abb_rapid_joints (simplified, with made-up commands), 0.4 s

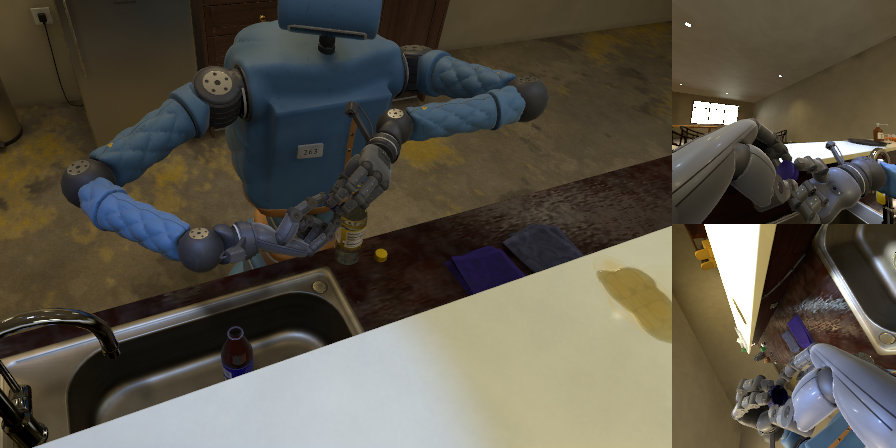R joints 76 66 -63 104 164 -55 78, 490 -168 327, -24 82 52, 31 57 -76, 13, tips 18 25 123, 25 66 125, 6 45 63, -14 43 56. L joints 115 18 -94 119 15 -53 135, 488 -154 337, 23 -82 -52, -83 11 -55, 21, tips 17 -28 123, 25 -66 125, 6 -65 124, -13 -40 61. Torso joints 273. Camera 1040 -462 923, -61 35 -71, 41 91 10
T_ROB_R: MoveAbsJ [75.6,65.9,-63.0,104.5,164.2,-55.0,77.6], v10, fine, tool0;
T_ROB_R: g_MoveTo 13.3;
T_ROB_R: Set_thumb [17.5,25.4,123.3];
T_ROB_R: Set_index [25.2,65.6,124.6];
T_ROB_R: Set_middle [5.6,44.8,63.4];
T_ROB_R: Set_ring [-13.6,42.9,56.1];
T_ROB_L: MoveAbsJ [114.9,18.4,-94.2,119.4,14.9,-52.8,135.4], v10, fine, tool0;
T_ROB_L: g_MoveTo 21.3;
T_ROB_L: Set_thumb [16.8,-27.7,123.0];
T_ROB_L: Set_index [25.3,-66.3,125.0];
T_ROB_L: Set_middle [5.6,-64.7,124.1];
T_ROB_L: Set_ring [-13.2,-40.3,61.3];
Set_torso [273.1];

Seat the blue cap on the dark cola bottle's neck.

T_ROB_R: MoveAbsJ [73.7,65.6,-60.7,104.1,163.1,-55.6,78.5], v30, fine, tool0;
T_ROB_R: g_MoveTo 11.7;
T_ROB_R: Set_thumb [17.4,24.4,123.3];
T_ROB_R: Set_index [25.2,66.7,124.6];
T_ROB_R: Set_middle [5.6,44.9,64.2];
T_ROB_R: Set_ring [-13.5,42.9,56.1];
T_ROB_L: MoveAbsJ [114.9,18.4,-94.2,119.4,14.8,-52.8,135.4], v10, fine, tool0;
T_ROB_L: g_MoveTo 6.6;
T_ROB_L: Set_thumb [19.8,-54.0,113.3];
T_ROB_L: Set_index [24.3,-49.3,119.8];
T_ROB_L: Set_middle [5.6,-51.0,118.4];
T_ROB_L: Set_ring [-13.2,-41.3,57.4];
